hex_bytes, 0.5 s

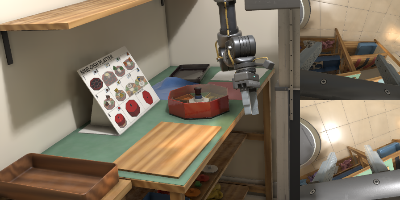R 270 531 1399, 3 91 -41, -48 -35 -80, 58. L 453 534 1303, -33 91 -24, -41 -37 -83, 110. Base. Camera 695, -3 31 95, 99 10 0

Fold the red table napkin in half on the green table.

8008008008008008007927FB8017FB80080080000009A8037F1
